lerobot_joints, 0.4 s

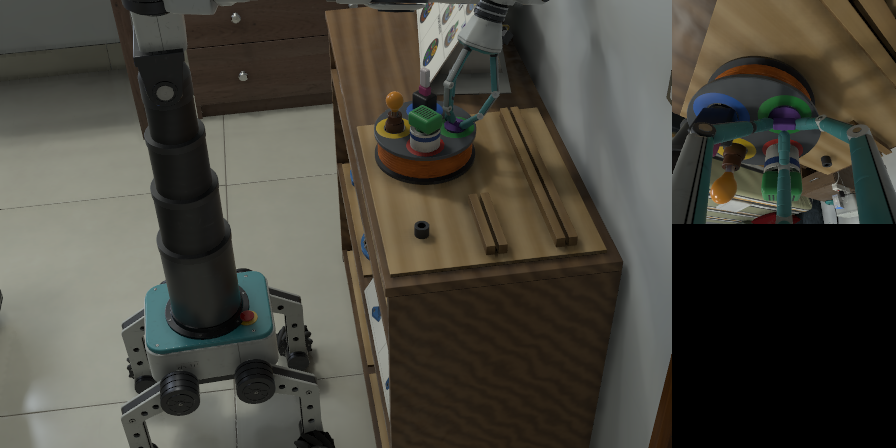R joints 91 17 -118 57 -73 94 -58, 542 -138 96, -37 -24 -90, 12 -97 21, 17, tips 0 -21 199, 18 12 199, -2 2 194. Torso joints 449. Base. Camera 113 -1674 1174, 9 76 -64, 99 -16 -5
{"j1.pos": 90.7, "j2.pos": 17.4, "j3.pos": -117.6, "j4.pos": 56.9, "j5.pos": -72.8, "j6.pos": 93.5, "j7.pos": -58.4, "grip.pos": 10, "thumb_x.pos": 0.0, "thumb_y.pos": -20.9, "thumb_z.pos": 198.6, "index_x.pos": 17.7, "index_y.pos": 11.7, "index_z.pos": 199.1, "middle_x.pos": -2.4, "middle_y.pos": 1.7, "middle_z.pos": 193.6, "t1.pos": 448.9, "forward.pos": 0.0, "left.pos": 0.0, "turn_left.pos": 0.0}

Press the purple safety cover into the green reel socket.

{"j1.pos": 90.0, "j2.pos": 17.0, "j3.pos": -117.7, "j4.pos": 55.8, "j5.pos": -73.0, "j6.pos": 93.2, "j7.pos": -59.0, "grip.pos": 1, "thumb_x.pos": 0.0, "thumb_y.pos": -8.2, "thumb_z.pos": 194.9, "index_x.pos": 5.7, "index_y.pos": -8.4, "index_z.pos": 193.1, "middle_x.pos": -2.3, "middle_y.pos": 2.7, "middle_z.pos": 193.6, "t1.pos": 448.7, "forward.pos": -0.1, "left.pos": 0.1, "turn_left.pos": 0.0}
